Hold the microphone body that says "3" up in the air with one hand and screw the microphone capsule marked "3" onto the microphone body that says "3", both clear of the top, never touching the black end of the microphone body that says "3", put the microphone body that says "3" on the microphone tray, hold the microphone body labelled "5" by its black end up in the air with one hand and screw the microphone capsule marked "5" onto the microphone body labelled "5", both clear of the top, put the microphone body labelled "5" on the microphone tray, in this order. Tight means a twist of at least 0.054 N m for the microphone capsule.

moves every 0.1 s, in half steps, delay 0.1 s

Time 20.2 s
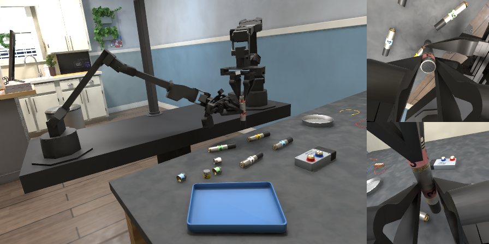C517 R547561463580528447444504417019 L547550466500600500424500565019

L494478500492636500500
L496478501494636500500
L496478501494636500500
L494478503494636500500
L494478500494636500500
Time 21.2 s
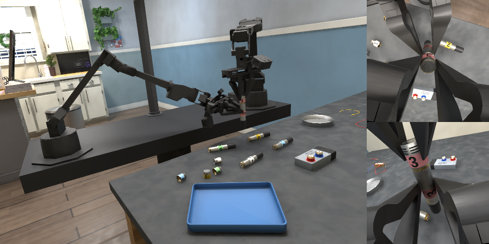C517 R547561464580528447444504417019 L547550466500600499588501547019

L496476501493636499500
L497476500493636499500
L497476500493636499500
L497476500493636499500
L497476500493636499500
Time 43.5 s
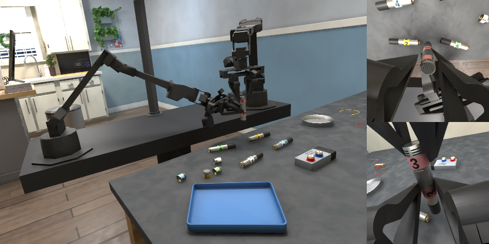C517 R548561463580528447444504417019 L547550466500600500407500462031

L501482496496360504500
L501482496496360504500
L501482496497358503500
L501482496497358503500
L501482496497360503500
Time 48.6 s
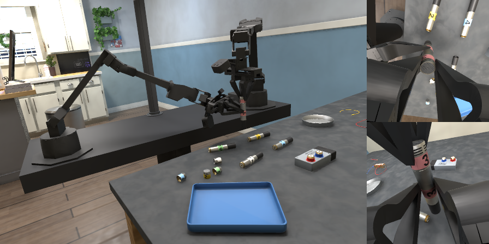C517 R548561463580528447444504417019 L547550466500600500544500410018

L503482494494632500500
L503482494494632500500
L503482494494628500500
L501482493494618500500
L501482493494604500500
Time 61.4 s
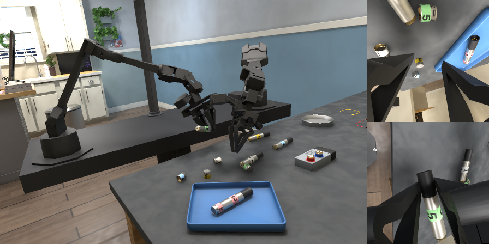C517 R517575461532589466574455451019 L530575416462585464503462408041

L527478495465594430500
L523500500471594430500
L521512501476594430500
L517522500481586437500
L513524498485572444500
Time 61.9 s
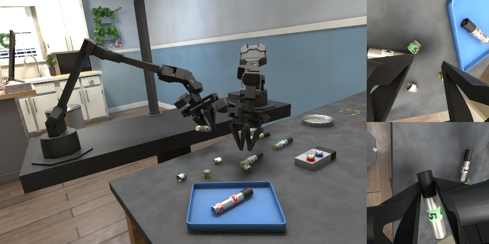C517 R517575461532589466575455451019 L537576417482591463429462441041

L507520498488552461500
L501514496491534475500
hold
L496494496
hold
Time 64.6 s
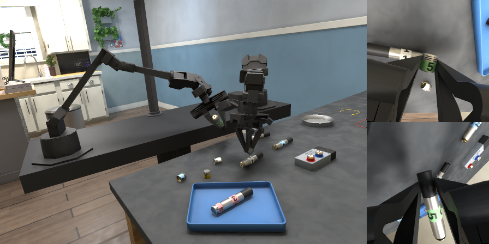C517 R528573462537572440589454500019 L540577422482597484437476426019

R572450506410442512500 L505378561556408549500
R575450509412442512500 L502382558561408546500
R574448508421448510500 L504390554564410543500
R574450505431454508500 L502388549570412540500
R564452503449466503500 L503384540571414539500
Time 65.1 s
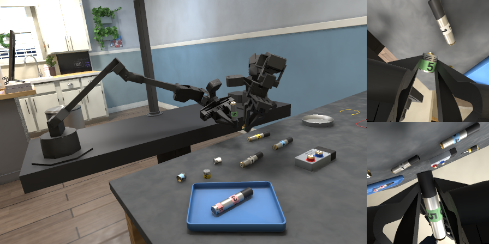C517 R540570462555539426583483553019 L541565435457590510501512401019

R551454502465476499500 L502384535573416537500
R535458501480488497500 L502402530580420536500
L503404528584422534500
R514464494496498493500 L503398534587426534500
L505394541587428534500
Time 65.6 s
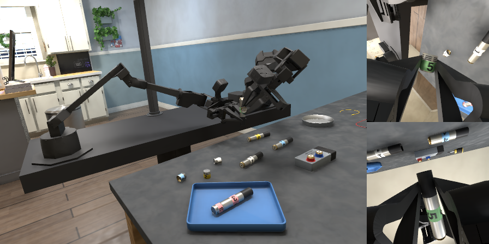C517 R547569463563527428576499566019 L541553442430567524544568441019

R510464493 L505400549590432534500
L506408554594434536500
L505416555595440537500
L506422554597442538500
L506428551598448543500
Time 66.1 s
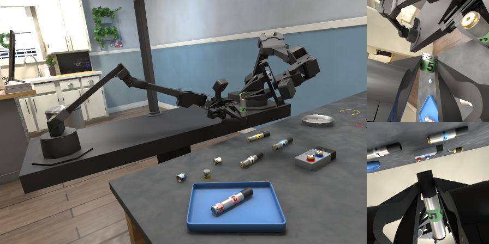C517 R547568463564527428575499566019 L542542451408533522538590521019

L508434547600452544500
L509442545598458548500
L509448542598462551500
L506456542597468555500
L503468540594474558500
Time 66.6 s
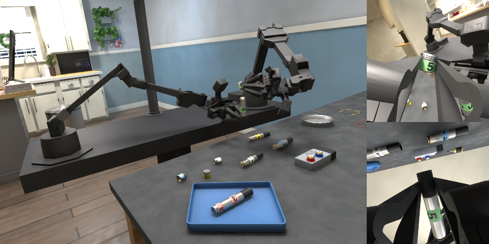C517 R547568463564527428575499566019 L543537460400495503500553585019

L505488532586480558500
L506504525573484551500
L504512518546490536500
L502518513
L502514507
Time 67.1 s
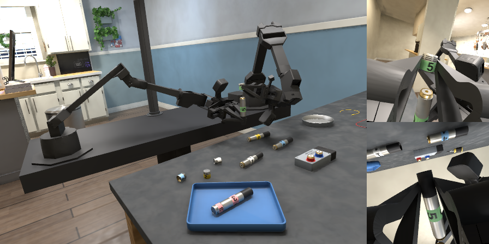C517 R547568463564527428575499566019 L544540466407468480480498598019

hold
hold
L499492501
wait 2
L503494503497498503500
L509496503
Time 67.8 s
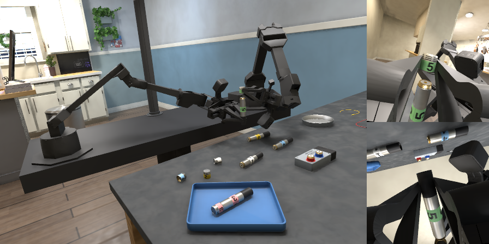C517 R547568463564527428575499566019 L544541466408467480480496598019

L507500501
L507500498494498503500
L506502497
L506500497
hold
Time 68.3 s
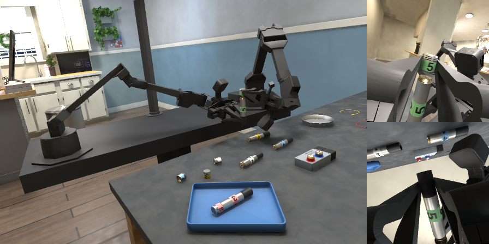C517 R547568463564527428575499566019 L545544467408466479479496598019

hold
L506488497494500500500
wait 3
L506490497496498501500
L506492500
hold
L506492497
L506494497494498500500
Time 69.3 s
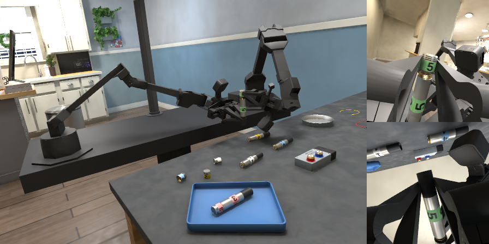C517 R547568463564527428575499566019 L545544467408467480480496598019

L506494494
L506496494
L506496494
L506496494
hold
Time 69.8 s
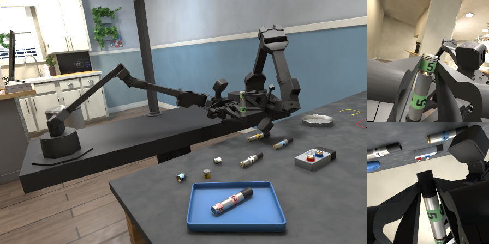C517 R547568463564527428575499566019 L545546467408467479479496598019

R507466496
hold
hold
L501484499
hold
hold
hold
L501484499494500500523
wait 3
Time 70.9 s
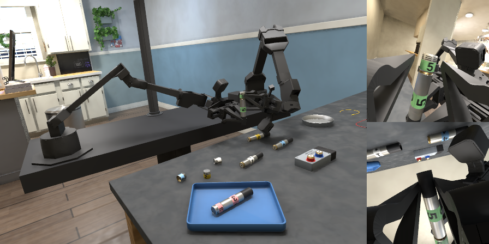C517 R547569463564527428575499566019 L545546467408467479479496598042

L501482499496500496500
L504480499497498486500
L507478498504498467500
L511474500508496443500
L513474498513496421500
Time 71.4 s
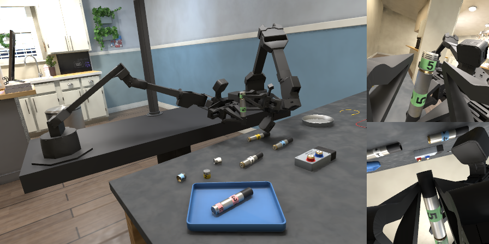C517 R547569463564527428575499566019 L544547467405476479480495598042

L508474497514496405500
L504472496518496398500
L504468493521494395500
L501466493524492395500
L500466494526490396500
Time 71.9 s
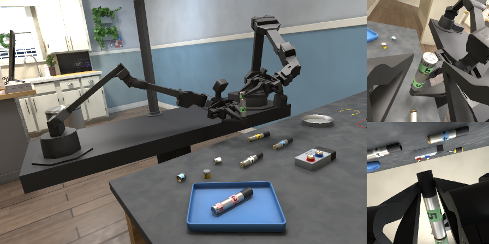C517 R547569462564527428575499566019 L546547467411541480474490596042

L501468493527486398500
L503474491530482398500
L503478489528474399500
L503480491530464401500
L503486491527450412500
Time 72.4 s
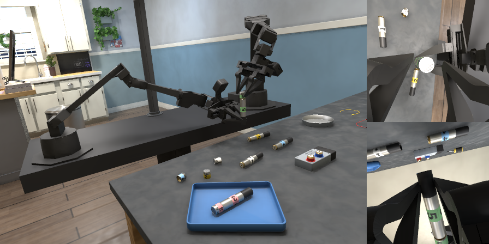C517 R547569462564527428575499566019 L546546467460591491453489587042

L503482491522434435500
L503480491511428457500
L503480491504438479500
L503482491498456490500
L498482493496476499500
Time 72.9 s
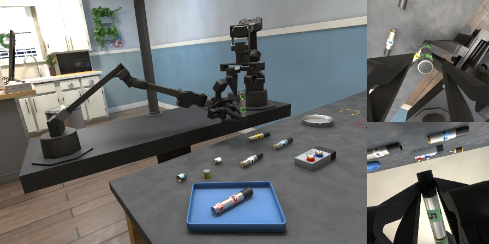C517 R547569462564527428575499566019 L547546467499600498418500558042

hold
hold
L494482494496498501460
L494482494496498501460
L494482494496500501466
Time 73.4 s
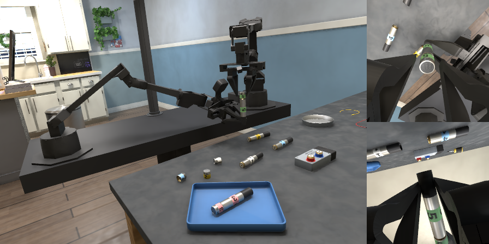C517 R547569462564527428575499566019 L547546467500600499414501552020

hold
L496486496496518501500
L496492499497560500500
L497496500497602500500
L497498500497628500500
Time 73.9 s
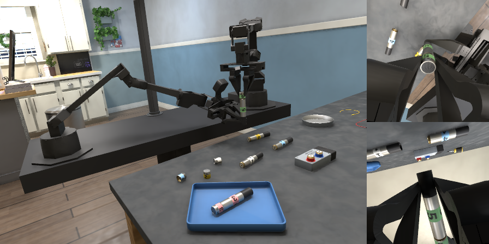C517 R547569462564527428575499566019 L547546466501600499431501572019

L496498501499634499500
L496494501499636499500
L496492501499636499500
L496492501499636499500
L496492501499636499500
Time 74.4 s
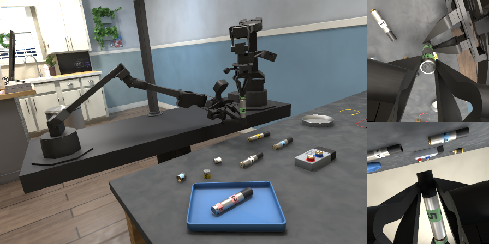C517 R547569462564527428575499566019 L547547466501600498511502599019

L496492501499636499500
L496492501499636499500
L496492501499636499500
L496492501499636499500
L496492501499636499500
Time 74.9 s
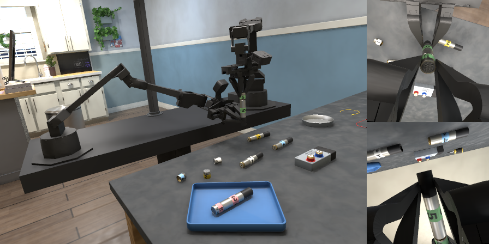C517 R547569463564527428575499566019 L547547466500600498588500547019

L496492501499638499500
L496492501499636499500
L496492501499636499500
L496492501499636499500
L496492501499636499500
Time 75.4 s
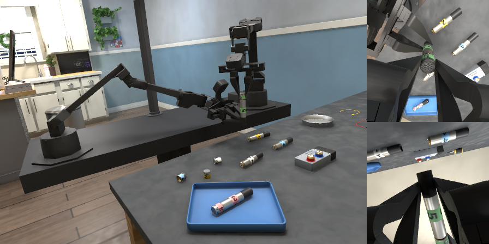C517 R547569463564527428575499566019 L547547466500600498588499453019

L496492501499636499500
L496492501499636499500
L496492501499636499500
L496492501499636499500
L496492501499636499500
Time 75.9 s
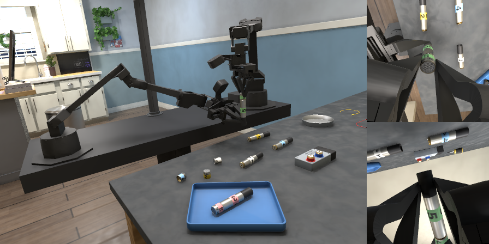C517 R547569463564527428575499566019 L547547466500600498510498401019

L496492501499636499500
L496492501499636499500
L496492501499636499500
L496492501499636499500
L496492501499636499500
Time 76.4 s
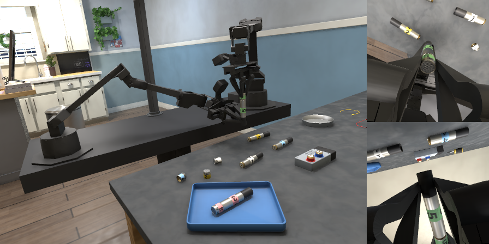C517 R547569463564527428575498566019 L547547466500600498423499436019

L496492501499636499500
L496492501499620499512
L496492501499580499500
L496492501497540500500
hold
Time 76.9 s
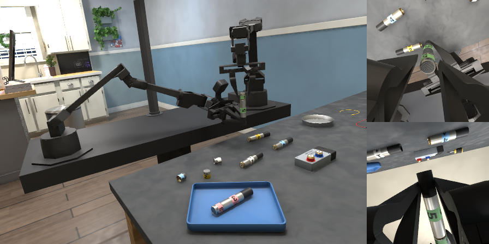C517 R547569463564527428575498566019 L547547466500600498401501511031

L496492501499488501500
L494490500497444503500
L494488500497400503500
L494488500497374503500
L494488500497364503500
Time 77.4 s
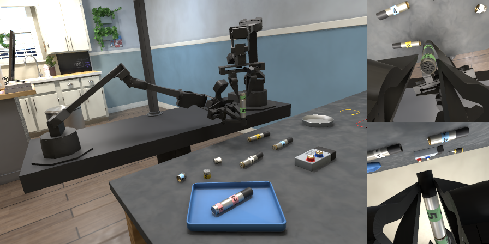C517 R547569463564527428575498566019 L547547466501600499402500478031

L494488500496362504500
L496488499496360504500
L496488499496360504500
L496488499496360504500
L496488499496360504500
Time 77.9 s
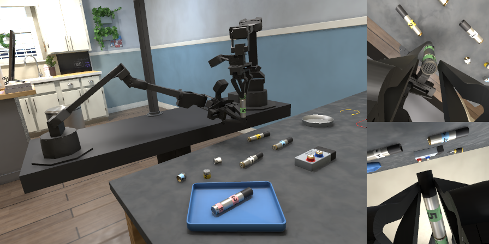C517 R547569463564527428575498566019 L547547466501600499466499406031

L496488499496360504500
L496488501497360503500
L496488501497360503500
L496488501497360503500
L494488500496360504500
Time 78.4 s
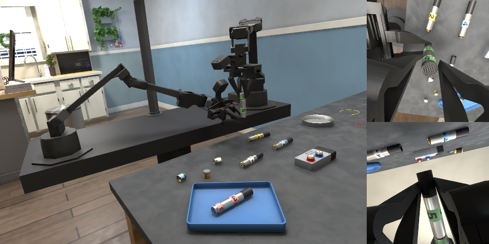C517 R547569463564527428575498566019 L547547467501600499562499422031

L496488499496360504500
L496488499496360504500
L496488499496360504500
L494488500496360504500
L494488500496360504500
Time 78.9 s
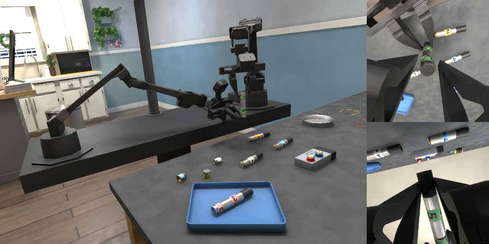C517 R547569462564527428575498566019 L547547466501600499599500512031

L496488501496360504500
L496486501496360504500
L496486501496360504500
L496484499496360504500
L496484499496360504500
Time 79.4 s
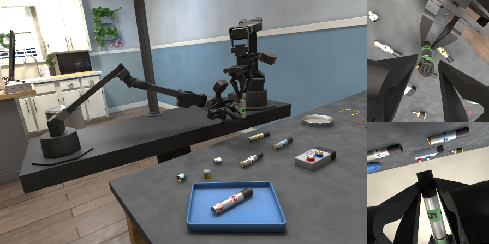C517 R547569462564527428575498566019 L547548467501600499542501591031

L496484499496360504500
L496484499496376504500
L496484499497418503500
hold
L496484499
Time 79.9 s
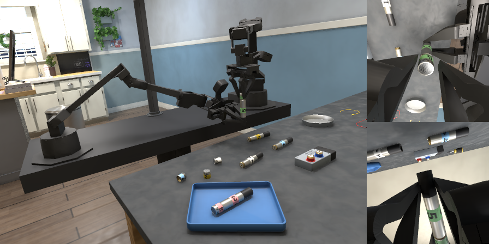C517 R547569462564527428575498566019 L547548467501600500459501591031

hold
L497482494494500503500
L500478489492500503500
L504476484492502503469
hold
hold
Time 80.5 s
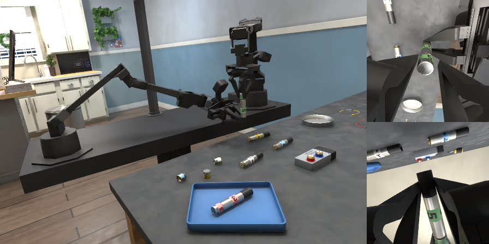C517 R547569463564527428575498566019 L547548467501600499458501591020

hold
L504478490493516502500
L503478489493558502500
L503478489493600499500
L503478489493626499500
